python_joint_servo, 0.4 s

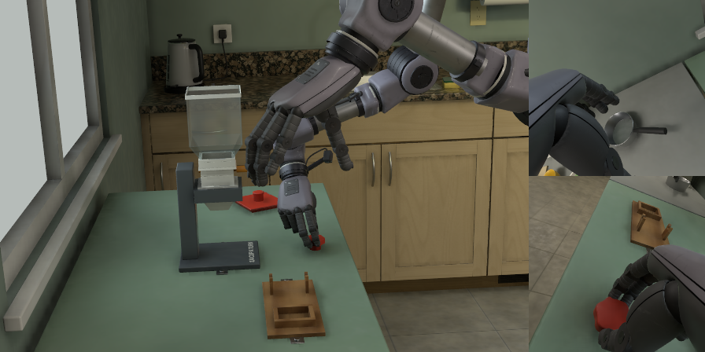R joints 2 13 70 55 -75 -75, 337 -254 26, -23 12 -97, 44 90 0, 33, tips 14 24 124, 23 72 125, 5 72 125, -11 40 61, -27 38 55. L joints 27 26 95 26 -84 2, 592 425 389, 0 0 -100, -100 0 0, 96, tips 15 12 123, 26 -105 124, 5 -106 125, -16 -106 122, -40 -102 103. Torso joints 733. Base. Camera 903 1350 660, -26 -92 -28, -96 28 -4
right.servo_j([0.035, 0.227, 1.221, 0.959, -1.309, -1.317])
right.gripper.move(0.033)
right.move_thumb(0.014, 0.024, 0.124)
right.move_index(0.023, 0.072, 0.125)
right.move_middle(0.005, 0.072, 0.125)
right.move_ring(-0.011, 0.040, 0.061)
right.move_little(-0.027, 0.038, 0.055)
left.servo_j([0.475, 0.459, 1.654, 0.454, -1.474, 0.038])
left.gripper.move(0.096)
left.move_thumb(0.015, 0.012, 0.123)
left.move_index(0.026, -0.105, 0.124)
left.move_middle(0.005, -0.106, 0.125)
left.move_ring(-0.016, -0.106, 0.122)
left.move_little(-0.040, -0.102, 0.103)
torso.move(0.733)
base.move(0.000, 0.000, 0.000)

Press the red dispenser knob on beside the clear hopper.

right.servo_j([0.008, 0.237, 1.299, 0.959, -1.337, -1.271])
right.gripper.move(0.018)
right.move_thumb(0.019, 0.062, 0.108)
right.move_index(0.021, 0.051, 0.119)
right.move_middle(0.005, 0.050, 0.117)
right.move_ring(-0.011, 0.041, 0.057)
right.move_little(-0.027, 0.039, 0.053)
